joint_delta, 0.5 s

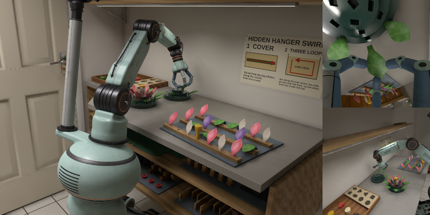R joints -11 29 71 -24 80 97, 537 6 95, -9 -39 -91, 20 -91 37, 39, tips 0 -27 133, 24 15 132, -22 14 132. Torso joints 167. Base. Camera -830 -818 499, 77 55 -32, 59 -81 2

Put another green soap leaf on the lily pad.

R498517502498482511485t500502499i495496497m503499499 B500500500
